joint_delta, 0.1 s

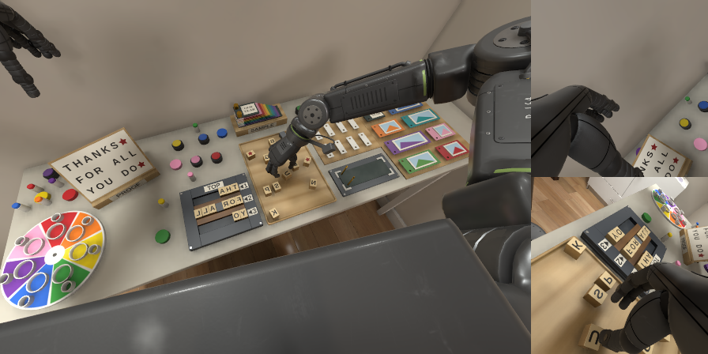R joints 99 45 -129 111 114 -37 -57, 404 -133 72, 1 -13 -99, -20 97 -13, 33, tips 12 17 105, 20 62 105, 6 62 105, -8 34 56, -18 33 50. L joints 148 62 -125 117 91 -71 52, 482 259 393, 0 0 -100, -100 0 0, 81, tips 13 10 103, 18 -89 104, 3 -90 105, -11 -90 102, -24 -88 86. Torso joints 738. Base. Head -13 61. Camera 117 -14 590, 47 -10 -88, -22 -98 0

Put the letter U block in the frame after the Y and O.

R408531582406617397229499t500500500i500499500l500500500 L501499501497502498498500 T498 B500500500
